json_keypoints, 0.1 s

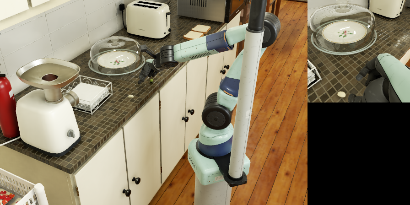R 316 247 106, 16 54 -83, 96 -29 0, 18, tips 15 24 124, 15 70 126, 6 43 74, -10 40 66, -22 39 59. Camera -1044 551 894, 81 -21 -55, -27 -96 -3
{"arm": {"points": [296.7, 182.9, 205.9, 298.2, 252.8, 106.5, 334.2, 241.8, 106.5], "thumb": [15.1, 24.0, 124.4], "index": [15.3, 70.1, 125.7], "middle": [6.4, 43.2, 74.3], "ring": [-10.1, 40.3, 66.3], "little": [-21.6, 39.1, 59.4]}}

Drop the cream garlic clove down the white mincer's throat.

{"arm": {"points": [300.2, 177.4, 199.1, 301.6, 247.2, 99.7, 337.9, 236.1, 99.6], "thumb": [15.3, 24.2, 124.3], "index": [15.1, 70.4, 125.6], "middle": [6.3, 43.6, 74.0], "ring": [-10.2, 40.3, 66.5], "little": [-20.7, 39.7, 58.6]}}
